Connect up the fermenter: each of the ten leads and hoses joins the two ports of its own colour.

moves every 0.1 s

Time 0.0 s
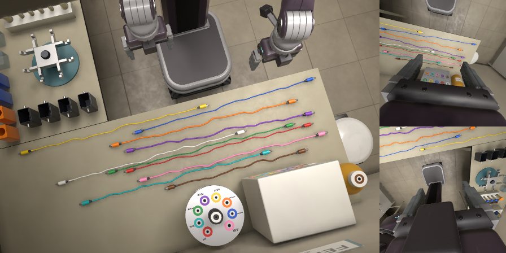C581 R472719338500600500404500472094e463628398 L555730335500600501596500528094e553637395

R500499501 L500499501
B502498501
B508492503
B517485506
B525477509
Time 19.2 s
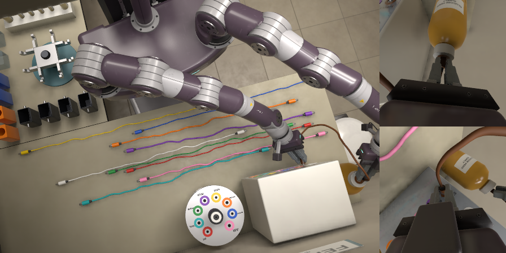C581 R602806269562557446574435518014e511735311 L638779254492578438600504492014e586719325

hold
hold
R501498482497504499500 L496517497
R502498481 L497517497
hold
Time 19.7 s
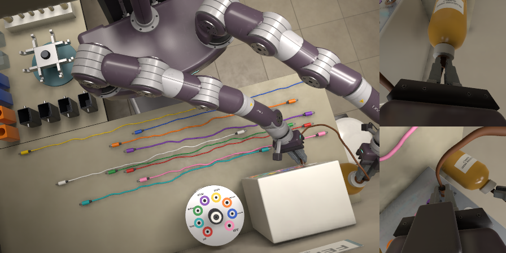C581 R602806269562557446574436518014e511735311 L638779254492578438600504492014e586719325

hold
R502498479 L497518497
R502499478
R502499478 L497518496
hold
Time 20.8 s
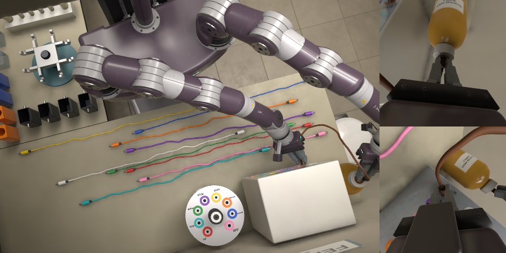C581 R602806268562557445575436517014e511734311 L638779254492578437600503492014e586715326

R496498501 L498496501499500499500
R496498501
hold
hold
R497498500500500500510 L498497500500500500510
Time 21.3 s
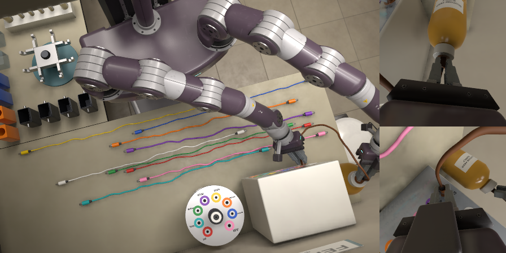C581 R602806268562556445575436518014e511733312 L638779254492577437600503491014e585713326

R497498501500501500506 L498498502500500500506
R492495506 L499494509
R485491514 L500490519
R473485520501500501500 L500480530501501499500
R459483523503502502505 L498470539502502498505
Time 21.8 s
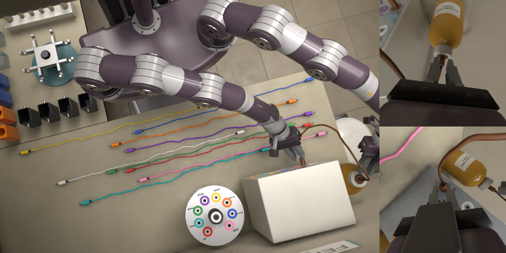C581 R597803273561557445575436517020e509724314 L639774261493578437600502491020e585707330

R444486515508506505500 L494459543505502494500e485455522
R433492504514509508500e490470500 L489450542506500491500e475445523
R427497494517512510500 L484445535502494488500
R426500489519513511500e487453481 L479444530497488486500e475462515
R427501486518514512500 L469450528496487484500
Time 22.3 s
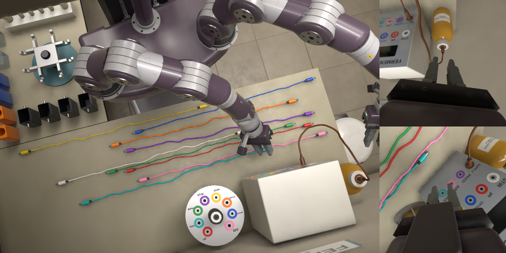C581 R565799274545576453583445491025e499699311 L633749280510579439599486498025e568679344

R428502485516515512500 L459460528498490483500
R428502485514515512500 L447479524504497484500
R428503484513515512500 L440499517510503486500
R430503482512515512500 L438518510515508488500
R430503481510515512500 L440530506518511490500
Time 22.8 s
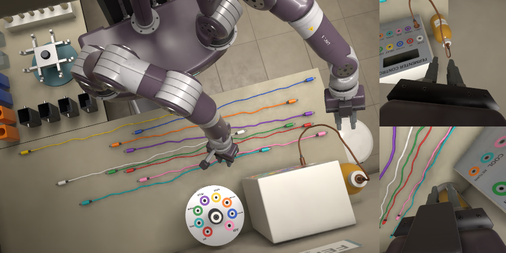C581 R529800266517592466585469458025e492685298 L607742291534577447591459499025e536664355

R432503482508515512500 L445535503519513492500
R435503483506514511500 L450535501520514492500
R442502486504513510500 L459531499518514493500
R451502487502511509500 L468526497515512495500
R457501488502509508500 L474523497514510495500e507496469
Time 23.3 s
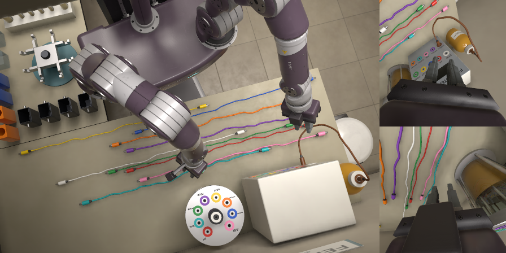C581 R498802257494596474577488437025e486680285 L585758291535586464581452465025e540649342

R453502488501510509500 L473527498516511494500e495512476
R441500486500513511500 L468529498519515492500
R434500483499514513500 L467531496521517491500
R430502481498515514500 L469536493521517491500
R431502480496514515500 L474535489521516491500
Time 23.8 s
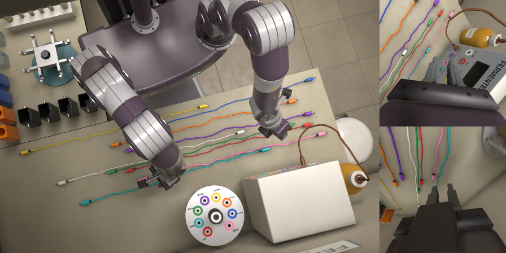C581 R469803248470593478562502421025e475682275 L570774289541590484560460431025e536658324

R431502480495514515500 L477534490522516491500
R431502480493514516500 L480534489523515490500
R431503480491514517500 L483536488523513489500
R431507481490514517500 L485542485523511488500
R433511481489513517500 L489549483521510487500
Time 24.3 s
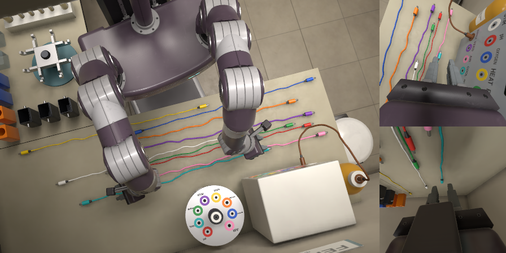C581 R433805237441578480538505408025e462693262 L561794282557582509534486407025e525680299

R442518483490510515500 L494552486517509489500
R455527488492506511500e481544479 L501550492510507492500
R470530493495503507500e485542482 L506544497504505495500e497534491
R483527497497501503500 L508533500
R492518499 L507521501
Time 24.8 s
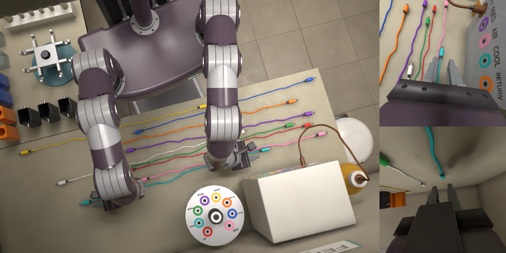C581 R412818231427565479527500404025e452713252 L561818278569571517523501403025e520710288

R498509500499500500500 L504509501
hold
L500499501500500501500
R500499501
hold
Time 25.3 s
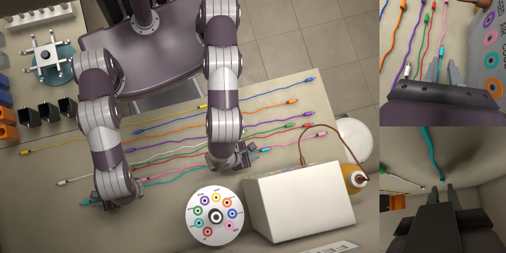C581 R411821230427565479527500404025e452715252 L561820278568571517523501403025e521712287

hold
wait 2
R501499501 L502500501
R502499502 L503500501
hold
hold
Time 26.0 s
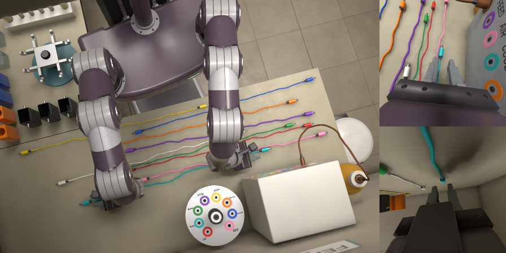C581 R411821231427565479527500404025e452715252 L562820278568571517523500403025e522712287

R501499501
hold
R499499500 L503502503
R493502499 L513511508500500499500
R488505497 L523518512
R487506497500500501500 L527519511
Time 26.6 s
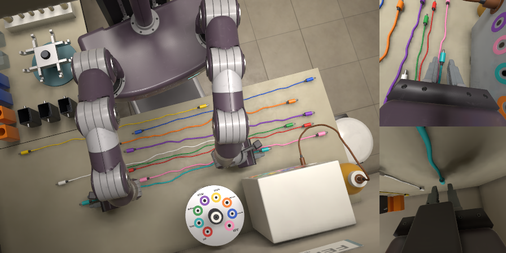C581 R408823229427565479527500404025e450717251 L568826281569571517523501403025e526716287

R488506497 L523514507499500499500
R489507498 L513507501
R490507499 L505501497
R492506499 L503499493
R494505499 L503499491
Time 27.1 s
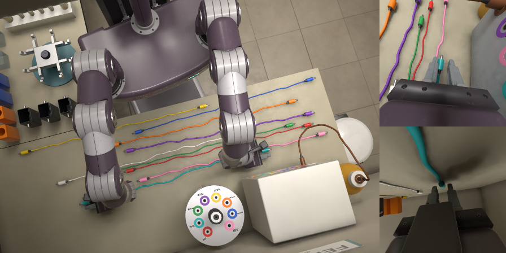C581 R403827228426564479527500404025e445721250 L574829280569570517524500403025e531720288

R497504500 L503499492
R498503501 L502500496
R498501501 L501502499
R499500501 L500504500
R499501500 L500504501
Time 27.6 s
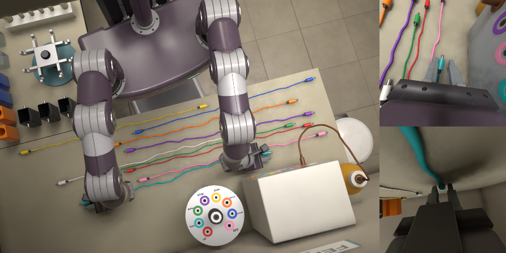C581 R402828228426564479527500404025e444723250 L574830278569570517524500403025e531722287

L500503501
R500500501 L500502501
R500500501 L500501501
hold
hold
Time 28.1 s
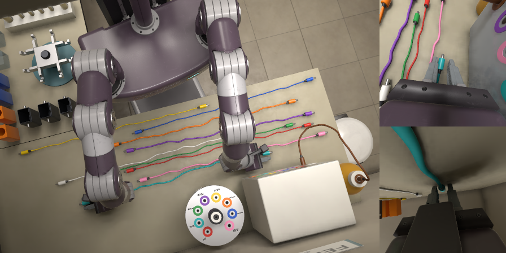C581 R401829227426564479527500404025e443724250 L574831278569570517523500403025e531723287

R500499501500500500475 L500501501500500501475
hold
L501501501
R501499501
hold
hold
L501500501500500500500
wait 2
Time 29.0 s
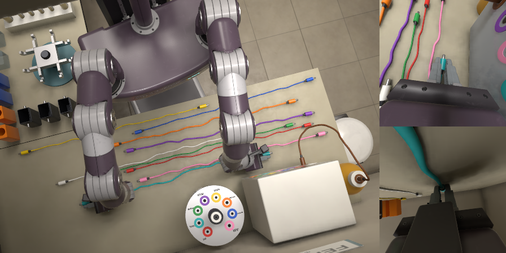C581 R401829227426564479527500404014e443724250 L574831278569570517523501403014e531723287

hold
hold
L500499501
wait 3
L501500501500500500510
L501500501499500500505
hold
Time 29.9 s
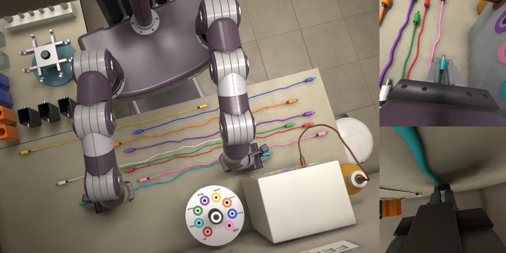C581 R401829227426564479527500404014e443724250 L574831278569570517524500403019e531723287

hold
L500500501
L498500501
L497501500
L497502500
L498502501500500501481
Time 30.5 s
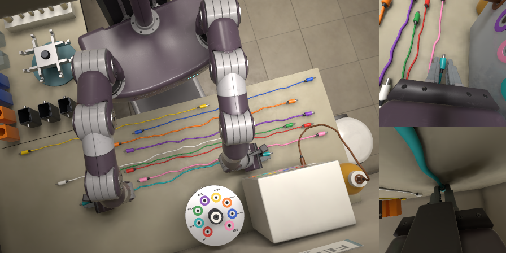C581 R401829227426564479527500404014e444724250 L574831278570570517524500403019e530723287

L498502501
hold
hold
hold
hold
R500490496 L498493499
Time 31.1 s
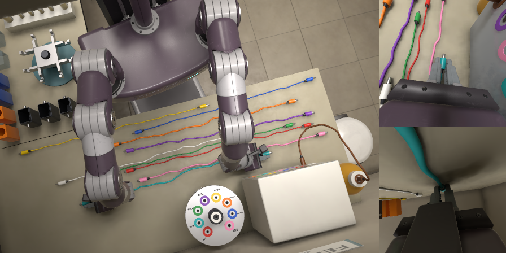C581 R401829227426564479527500404014e444724250 L573831278569570517524501403014e530723287

R502480491499500498500 L496484499499502504500
R508468490497500493500 L495480500501505509500
R516460493494499487500 L495482501503509515500
R523458499492498481500 L495484500503512519500
R527460504491498476500 L495484500503514520500
